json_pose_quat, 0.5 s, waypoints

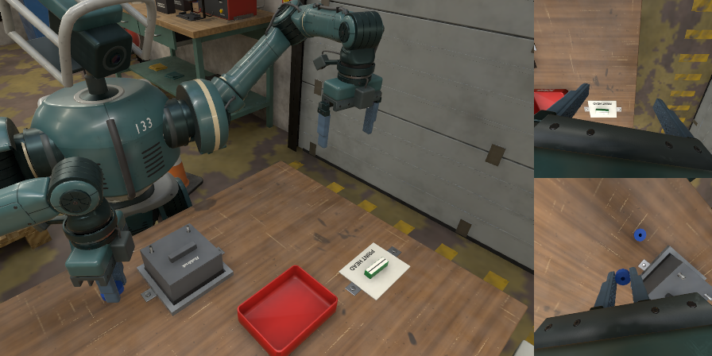R 390 -78 89, 0 0 -100, -89 46 0, 23. L 332 430 209, 0 0 -100, 0 100 0, 110. Base. Camera 843 -44 586, -71 39 -59, 49 87 0
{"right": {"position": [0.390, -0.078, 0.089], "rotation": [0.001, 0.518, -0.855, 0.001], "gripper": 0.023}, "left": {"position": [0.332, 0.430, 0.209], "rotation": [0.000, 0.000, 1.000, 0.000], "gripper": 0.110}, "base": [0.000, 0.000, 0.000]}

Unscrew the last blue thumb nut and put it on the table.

{"right": {"position": [0.395, -0.084, 0.015], "rotation": [0.002, 0.518, -0.855, 0.004], "gripper": 0.013}}
